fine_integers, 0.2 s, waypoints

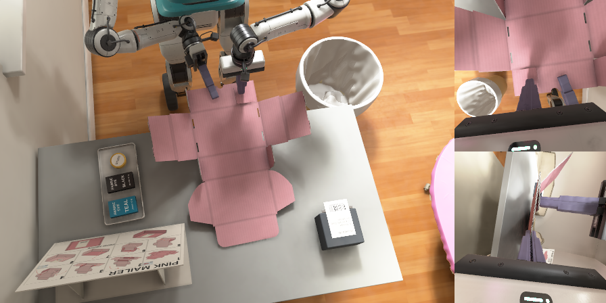R 438 -25 876, 95 21 -24, 24 2 97, 2. L 443 65 898, 7 1 -100, 1 -100 -1, 0. Base. Camera 1061 -126 2083, -33 8 -94, 19 98 2
43849,-2539,87587,12830,15473,12514,244,44337,6478,89755,-31298,-153,-1140,0,0,0,0

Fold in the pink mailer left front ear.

43906,-2335,87883,12876,15363,12689,0,44715,7155,91756,-31421,-161,-1117,4000,-16,6,2
